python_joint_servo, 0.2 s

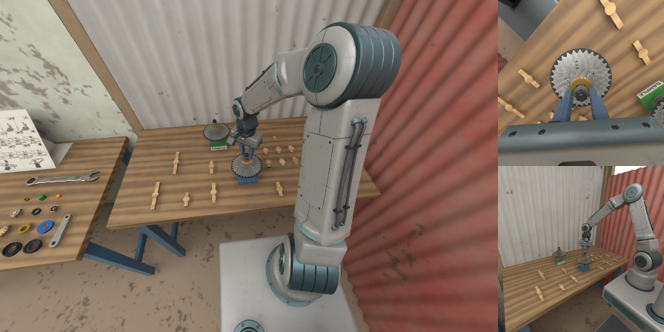R joints 13 23 30 116 -16 45 -118, 490 92 173, 1 0 -100, 59 81 1, 27. Torso joints 568. Base. Head -7 52. Camera -2 141 732, 61 -7 -79, -12 -99 0
arm.servo_j([0.224, 0.398, 0.520, 2.017, -0.271, 0.786, -2.059])
arm.gripper.move(0.027)
torso.move(0.568)
base.move(0.000, 0.000, 0.000)
head.move(-0.119, 0.914)

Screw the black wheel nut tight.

arm.servo_j([0.228, 0.397, 0.526, 2.020, -0.278, 0.782, -2.083])
